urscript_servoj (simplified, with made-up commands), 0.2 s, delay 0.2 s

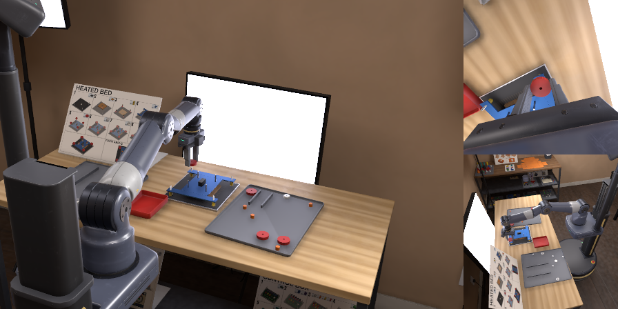R joints -7 81 11 0 88 -72, 747 83 74, 0 0 -100, 98 -19 0, 38. Torso joints 499. Base. Camera -966 -744 976, 85 33 -42, 37 -93 3
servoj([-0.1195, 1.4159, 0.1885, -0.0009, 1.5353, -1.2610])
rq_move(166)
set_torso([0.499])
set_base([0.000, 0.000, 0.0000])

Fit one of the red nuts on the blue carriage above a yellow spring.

servoj([-0.1196, 1.4250, 0.1972, -0.0008, 1.5177, -1.2609])
rq_move(255)
set_base([0.000, 0.000, 0.0001])
